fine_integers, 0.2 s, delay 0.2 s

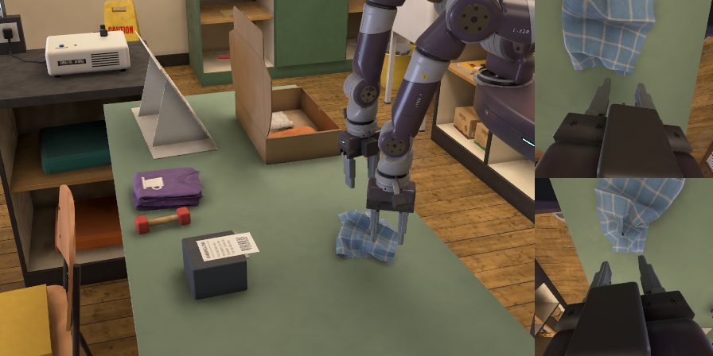R 404 -171 106, -6 -1 -100, 98 17 -6, 50. L 417 20 68, 1 1 -100, -90 43 0, 45. Base. Camera 926 1085 815, -20 -86 -47, -97 23 -1
40366,-17113,10637,-19907,-23753,728,5020,41656,2014,6843,-16776,26433,78,4502,0,0,0

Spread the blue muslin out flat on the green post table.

40359,-17073,10611,-19887,-23773,746,5020,41813,1929,6555,-16624,26505,-29,4502,-19,-2,-1
